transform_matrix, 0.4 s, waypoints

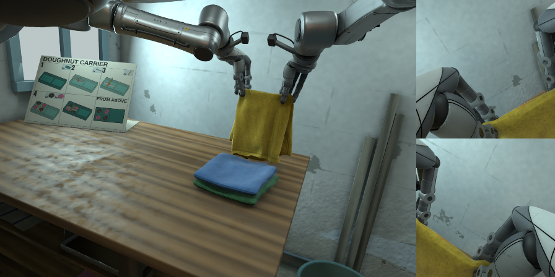R 806 -306 232, 17 19 -97, 98 6 19, 2, tips 16 36 134, 26 52 135, 7 55 135, -11 52 132. L 810 -181 233, 17 -20 -97, -98 9 -19, 0, tips 17 -40 135, 27 -54 136, 5 -58 136, -11 -52 132. Camera -35 -429 344, 88 37 -30, 41 -91 8
right matrix: -0.094 0.980 0.174 0.806 0.980 0.060 0.189 -0.306 0.175 0.189 -0.966 0.232; gripper: 0.002; thumb: 0.016 0.036 0.134; index: 0.026 0.052 0.135; middle: 0.007 0.055 0.135; ring: -0.011 0.052 0.132
left matrix: -0.125 -0.978 0.166 0.810 -0.976 0.092 -0.196 -0.181 0.176 -0.186 -0.967 0.233; gripper: 0.000; thumb: 0.017 -0.040 0.135; index: 0.027 -0.054 0.136; middle: 0.005 -0.058 0.136; ring: -0.011 -0.052 0.132

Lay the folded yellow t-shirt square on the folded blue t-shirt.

right matrix: -0.116 0.958 0.264 0.688 0.980 0.067 0.186 -0.303 0.161 0.280 -0.946 0.184; gripper: 0.000; thumb: 0.021 0.075 0.116; index: 0.019 0.032 0.125; middle: 0.005 0.044 0.129; ring: -0.011 0.052 0.131
left matrix: -0.140 -0.954 0.266 0.692 -0.976 0.088 -0.198 -0.177 0.165 -0.288 -0.943 0.184; thumb: 0.022 -0.078 0.116; index: 0.019 -0.032 0.124; middle: 0.006 -0.046 0.129
